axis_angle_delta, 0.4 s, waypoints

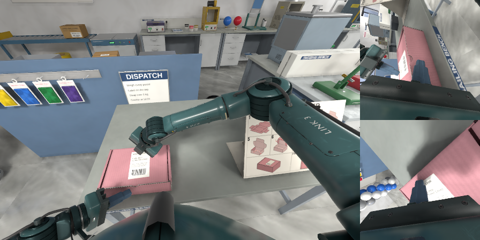R 458 124 898, 28 45 -85, -46 -71 -53, 0. L 303 154 865, 52 -73 -45, -26 36 -89, 0. Base. Head -6 42. Camera 111 -10 1364, 74 -8 -67, -11 -99 0

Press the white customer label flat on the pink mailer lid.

right position: 0.0 0.0 1.5; rotation: -0.70 0.67 -0.23 0.6; gripper: 0.0
left position: 0.1 0.0 0.0; rotation: -0.05 0.91 0.41 0.1; gripper: 0.0
base: 0.0 0.0 0.0
